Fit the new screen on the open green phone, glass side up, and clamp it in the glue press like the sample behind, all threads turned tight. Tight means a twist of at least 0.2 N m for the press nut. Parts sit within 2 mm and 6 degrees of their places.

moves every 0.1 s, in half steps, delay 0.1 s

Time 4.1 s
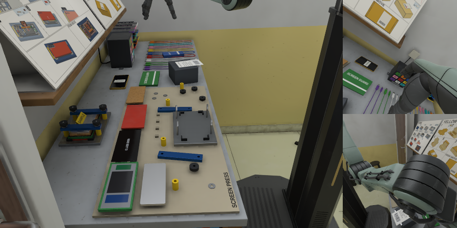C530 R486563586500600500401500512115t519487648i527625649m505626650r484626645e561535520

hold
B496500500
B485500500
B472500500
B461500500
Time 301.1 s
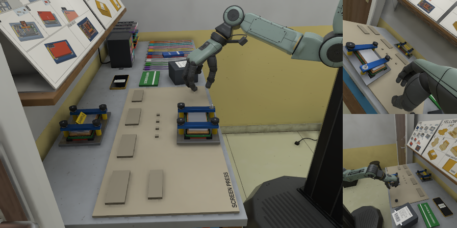C530 R525608486498600498405498469038t519527649i531585650m509585649r487548580e626568457

R490514600503484499500
R491514589502488501500
R492514565502492501500
R495516542503496499500
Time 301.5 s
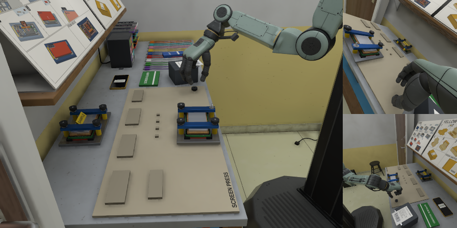C530 R523611505498600498409498460038t519527649i531585650m509585649r487548580e615566468

R498512520501498498500
hold
R500500500502500501500
hold
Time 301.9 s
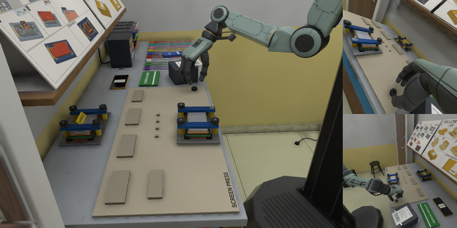C530 R523613508499600498409498459038t519527649i531585650m509585649r487548580e613565470

hold
R501510498
R499524497
R499530497
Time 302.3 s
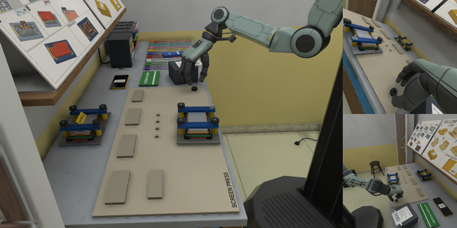C530 R523615508499600499409498459038t519527649i531585650m509585649r487548580e614565469

R498530499
R500524500
R500518500
R500510500
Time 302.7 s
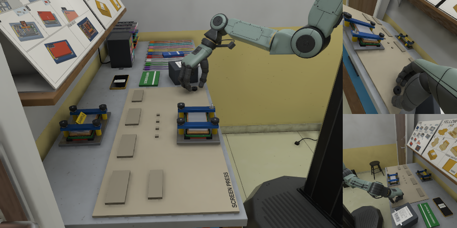C530 R522621508499600499409498459038t519527649i531585650m509585649r487548580e614565469

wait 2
Rt500503500i500498501m500498501
Rt500505500i500496501m500496501
Rt500506500i500495500m500495500
Rt500506500i500493500m500494500
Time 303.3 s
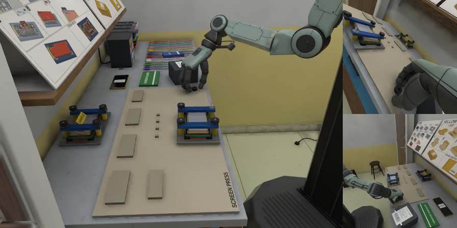C530 R522621508499600499409498459035t519529649i531583650m509583650r487548580e614565469

Rt500505500i500493500m500494500
Rt500505500i500494500m500495500
Rt500505500i500493500m500494500
Rt500506500i500493500m500494500
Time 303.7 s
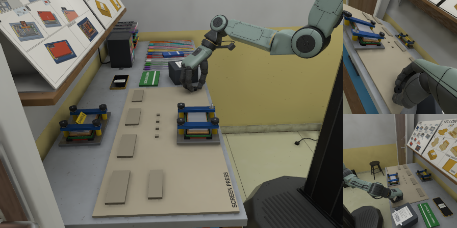C530 R523621508499600499409498459021t519535649i531574650m509575650r487548580e614565469

Rt500502499i500496499m500497499
Rt500506498
Rt501511497i499497498m499497498r500500497
Rt501514496i499496498m499496498r500500496
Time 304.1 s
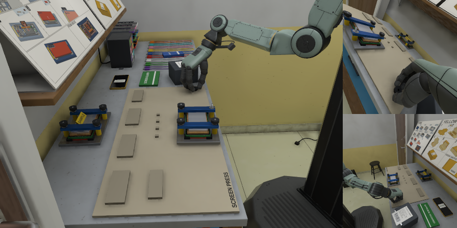C530 R522621508499600499409498459019t519534649i531571650m509573650r487548580e614565469

hold
Rt501512497i499495499m500495498r500500496
Rm500494498
Ri499494498r500500497
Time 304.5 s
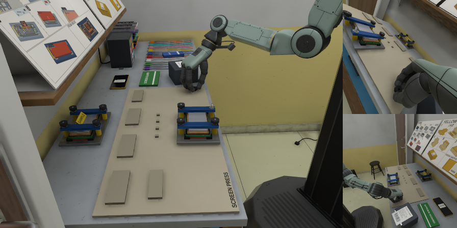C530 R522621508499600499409498459017t519537648i531572650m508574650r487548574e614566469

Rt501510498r500501497
R501496498
R502488494t502511497r500501497
R502482486500496500500
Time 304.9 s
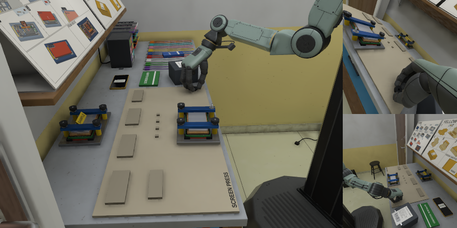C530 R523620508498600499409498459017t519536649i531571650m508574650r487549571e614566469

R505480470500488500500i499495499r500501497
R507480456500480500500
R509480444500476500500
R511480438500472500500r500502499
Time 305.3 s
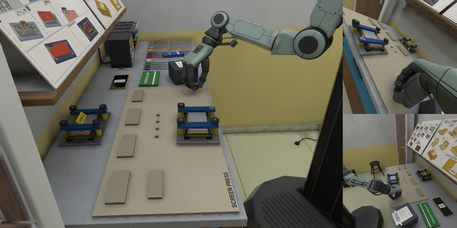C530 R524616502498600499413498451017t520537649i531572650m508574650r487550568e615566467

R512478435498466499500
R511476432498464499500
R511476430498464499500
R511478432498462499500
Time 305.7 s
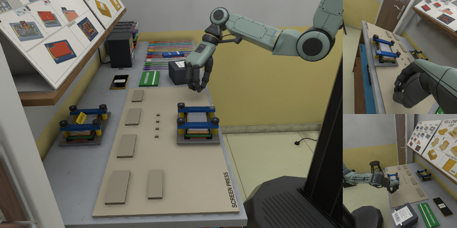C530 R526611485498600499430498429017t520537649i531572650m508574650r487552567e616567464

R510478434498462499500
R511478432498464499500
R511478430498464499500
R513478431498464499500
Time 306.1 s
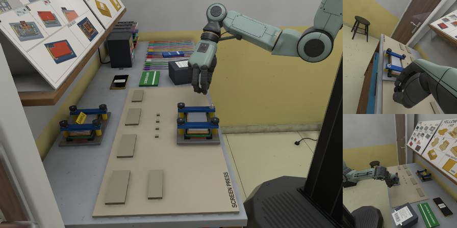C530 R529606470499600499453498412017t520537649i531572650m508574650r487552567e614567462

R511480430498466499500
R510484434498468499500
R510490440499474497500
R507498452498482499500
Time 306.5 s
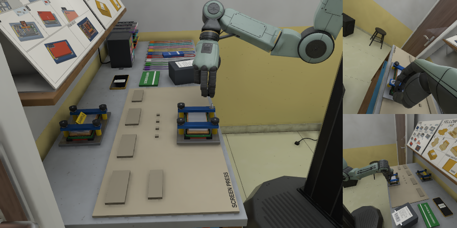C530 R532602455499600498477498403017t520537649i531572650m508574650r487552567e613566459

R504508466498490499500
R504512480498496499500
hold
R500502500
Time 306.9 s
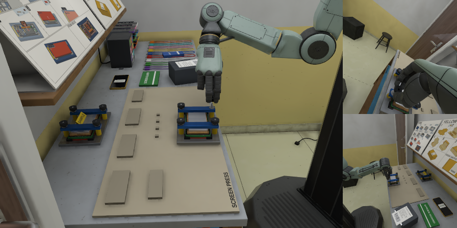C530 R533603448500600498483498401017t520537649i531572650m508574650r487552567e613567458

hold
hold
R500502500
R500506500501500498500
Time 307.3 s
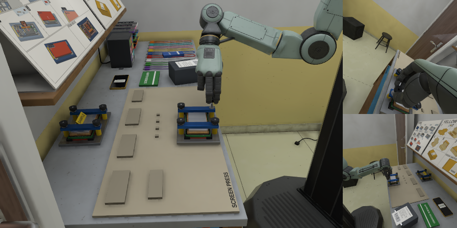C530 R533604448500600498483498401017t520537649i531572650m508574650r487552567e613567458

R500508500
R500506500
R500506500
R500506500
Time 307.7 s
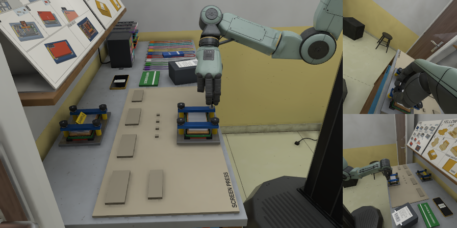C530 R533605448501600498483498401017t520537649i531572650m508574650r487552567e613567458

R500506500
R500506500
hold
hold
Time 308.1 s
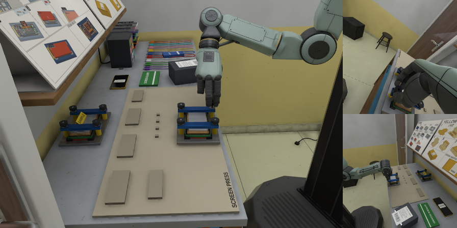C530 R533606448501600498483498401017t520537649i531572650m508574650r487552567e613567458

hold
R500504500t501514496i498492497m500492496
R500506500t501515496
R500508500
R500508500501502503500t501516496
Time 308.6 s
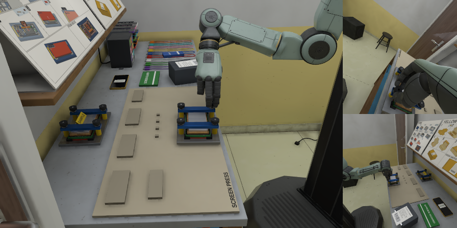C530 R533608448501600498483498401016t519537649i530571650m509573649r487552567e614567458

R502504501501508503500
R500500500500518500500
R500500500500548500500
R500500500500578500500
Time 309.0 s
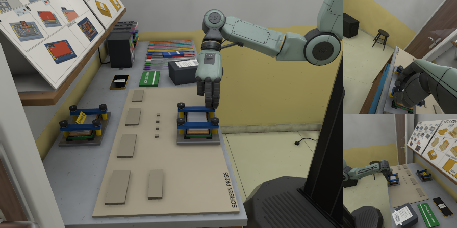C530 R533608448500600498465499407016t518537649i530571650m509574650r487552567e620568457

R502500501499586502500
R502500501499580502500
R500500500500572500500
R500500500502566501500t504515496m499490497
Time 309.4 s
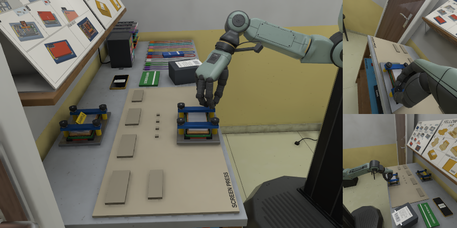C530 R533608448500600498417499444016t518538649i530571650m509574650r487552567e638568452

R502500501501562503500
R502500501501558503500
R502500501502554501500
R502500501500552500500
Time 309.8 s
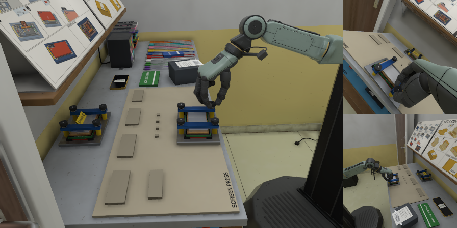C530 R533608448498600500401498486016t519538649i530572650m508574650r487552567e647567452

R500502500500550500500
R502502501500548500500
R503502499500550500500
R501502498501554498500
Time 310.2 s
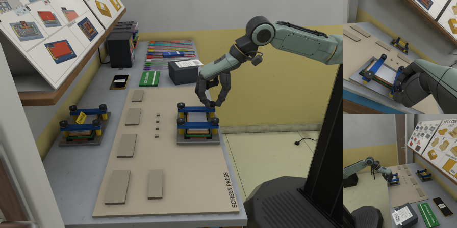C530 R533608448498600500403498525016t520538649i530572650m508574650r487552567e648567455

R500500500501558498500
R503500499501560498500
R501502498501566498500
R500502500501570498500
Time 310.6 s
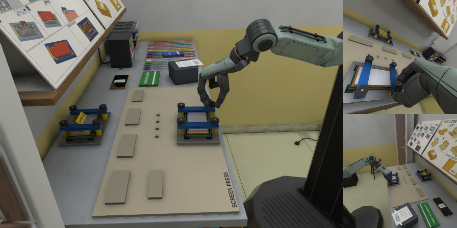C530 R533608448499600501426498567016t520538649i530572650m508574650r487552567e640568455

R500502500501576498500
R501502498501584498500
R501500498501560498500
R500500500501524498500
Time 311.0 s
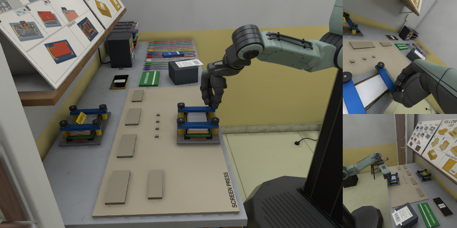C530 R532608448499600502471498596016t520538649i530572650m508573650r487552567e625568450

hold
hold
R484500505500492500500t500513496i499492498m499492496
R469500513498484499500t500506498i500496499m500496498
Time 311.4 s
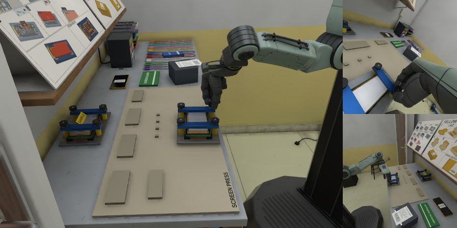C530 R532608448500600502472498596016t520537649i530571650m508573650r487552567e624568450

R466498521499480502500t501502500i500503501m500501501
R472498529499480502500t502503499m501503501
R488500532500480500500t499503499i500505501m500504501
R501500530500480500500t498503499i500503500m500503500
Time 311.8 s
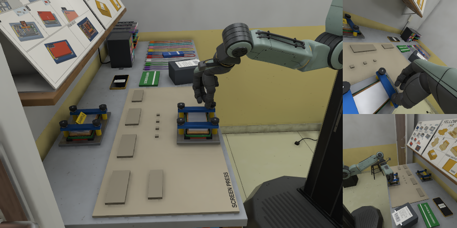C530 R526608453500600501458499591020t524534649i530572650m508573650r487552567e624568451

R511500524501478503500t496500500i500503500m500503501
R517500518501478503500t493495500i500507500m500506500r500499502
R523500507500480500500t492492500r500498506
R526502498500478500500t491489501
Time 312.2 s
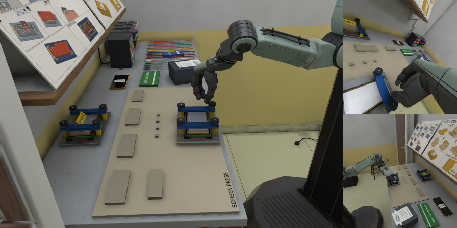C530 R528608457499600501445499583019t522540647i530578650m508579650r487551569e631568453

R523504488500478500500t493486501r500499506
R517502478500480500500t496484502r500499506
R507502471500480500500t500487502i501500500r500499506
R497500470500480500500t502492501r500499504
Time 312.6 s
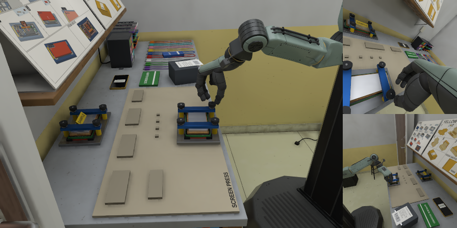C530 R532608453499600501433499574035t515526649i530580650m508580650r487549577e638568455

R489500476500480500500t504503500r500499502
R483500480499480502500t504507500
R477500487499480502500t503508500
R473498494500480500500t503507500
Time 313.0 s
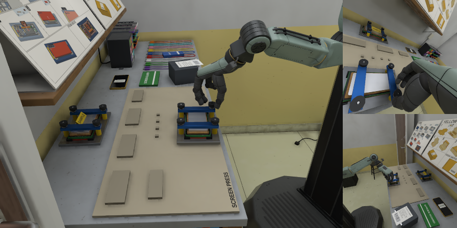C530 R529608448499600501422498562036t517525649i531580650m508580650r487548579e637568454

R472500504498480499500t503509499
R474500515499480502500t502511499
R485500522499482502500t500513498
R496500526499482502500t496512498
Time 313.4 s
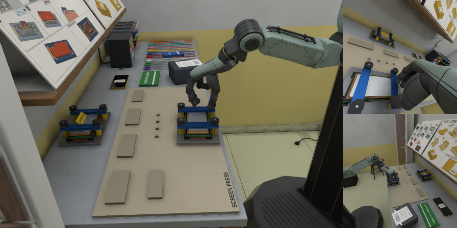C530 R524608449499600501414499551031t525530650i531580650m508580650r487548579e636568454

R507500525500480500500t493507498
R516500522502480501500t491502499
R521500513502480501500t492496500
R527502502500480500500t495493501
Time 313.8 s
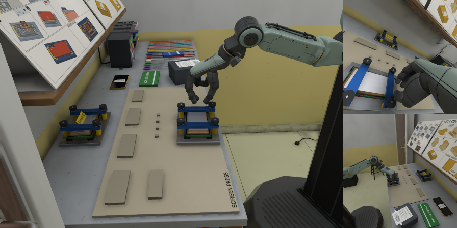C530 R525608454498600501408498538019t519542647i531580650m508580650r487548579e639568454

R524502491500480500500t498491502
R522502484500482500500t500489502
R514502475500482500500t502488503
R506502468498480499500t505490502
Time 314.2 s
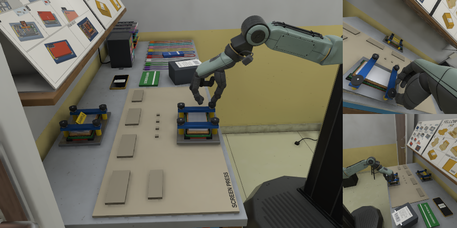C530 R530608452498600501403498524025t513536647i531580650m508580650r487548579e645568454

R493502469498480499500t507494502
R485500474500482500500t508499501
R478500483500482500500t507503500
R474500490499480502500t506506499
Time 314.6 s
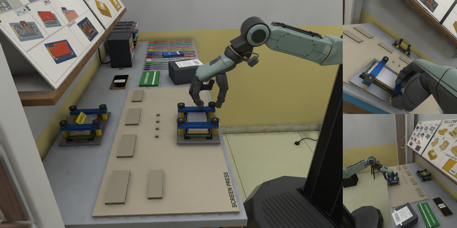C530 R528609445499600500400499507037t520523650i531580650m508580650r487548579e643568454

R473498500499480502500t503508499
R476500509500482500500t500510499
R484500518500482500500t497511499
R490500524500480500500t493510498
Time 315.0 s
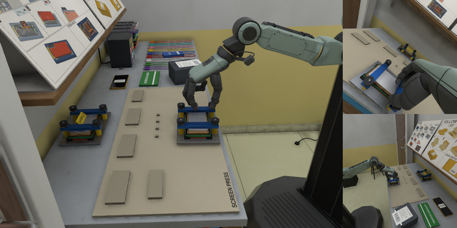C530 R523608445498600500400498493029t530532649i531580650m508580650r487548579e638568453

R502500528500480500500t491505499
R514502523500480500500t489499500
R523504513500480500500t491494501
R530504505500480500500t493490502
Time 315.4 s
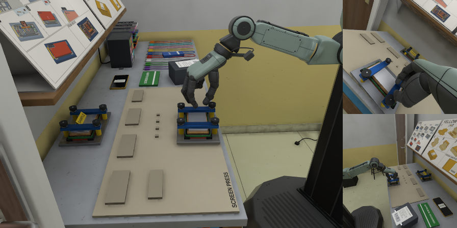C530 R525608450498600499403498477018t518543646i531580650m508580650r487548579e638568452

R531502495501480498500t497488502
R528504486501482498500t500486503
R520504477498482499500t505488502
R513504471498480499500t508492502
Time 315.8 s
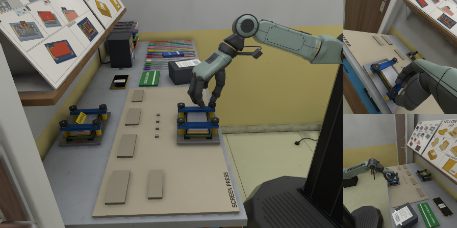C530 R530608448498600499407498463032t511528648i531580650m508580650r487548579e641568452

R503502470501480498500t509498501
R492500472501482498500t508503500
R483500480498482499500t506506500
R478500489498480499500t503508499
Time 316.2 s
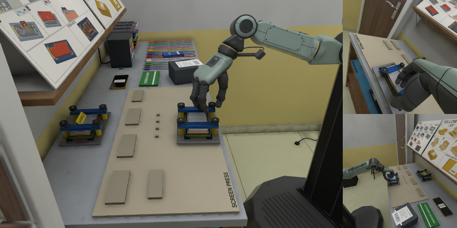C530 R529609442499600499414498450038t522523650i531580650m508580650r487548579e637568453

R475500499500480500500t500510499
R475500507499482502500t497511498
R480500517499482502500t493509498
R488500524500480500500t490505499
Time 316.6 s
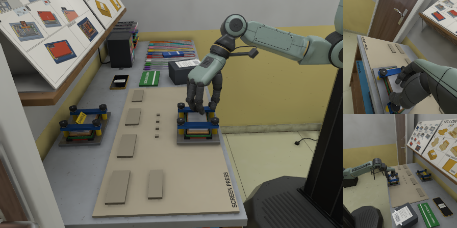C530 R525609442498600498422498438023t528537647i531580650m508580650r487548579e630568453

R502500528500478500500t489499500
R513504525500480500500t491494501
R521504519501480498500t493490502
R528502511501480498500t497487503
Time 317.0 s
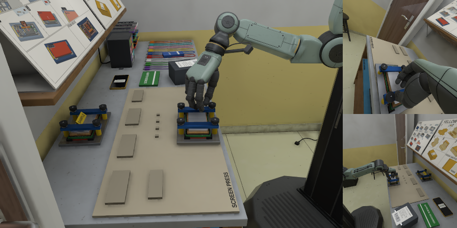C530 R525608446498600498431497428019t516542646i531580650m508580650r487548579e627568454

R532502499501480498500t501487503
R532504491501482498500t505489503
R525502481499482497500t508494502
R517500474498480499500t508499501
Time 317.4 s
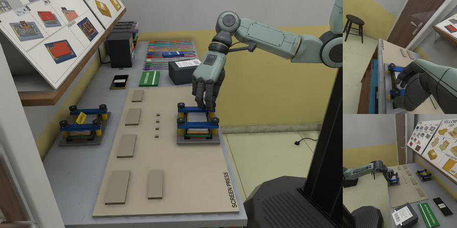C530 R532609445499600498444498417036t514524650i531580650m508580650r487548579e627568454

R506500473500480500500t508504500
R498500474500482500500t506507499
R488500477501482498500t503510499
R482500484500480500500t500512498
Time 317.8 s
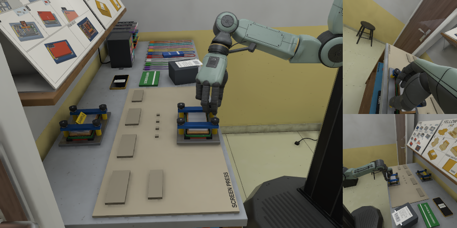C530 R532609440499600498457498410037t525524650i531580650m508580650r487548579e624568455

R476500495500480500500t496512498
R475500507500482500500t493510498
R478500516500480500500t490503499
R487502523498480499500t490497500
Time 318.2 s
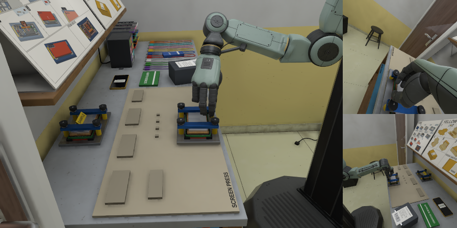C530 R529609439499600498469498405020t525540647i531580650m508580650r487548579e618567456

R495502530498480499500t492493501
R503502532500482500500t494490502
R509502530500488500500t499490502
R515502526t501490502
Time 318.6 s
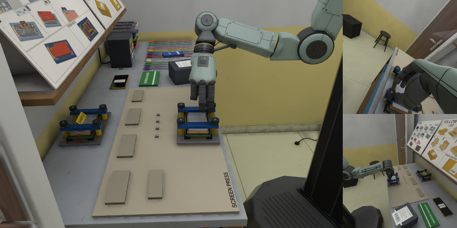C530 R528609446500600497483497401027t515534648i531580650m508580650r487548579e611566458

R522502517t503496501
R525502508t504500501
R516500501t503502500
R506500500
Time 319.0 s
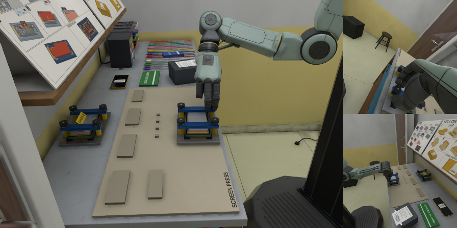C530 R533609448499600497483497401030t519531649i531580650m508580650r487548579e614567458

hold
hold
Rt500504500i500496500m500496500
R500502500t500505500i500495500m500495500
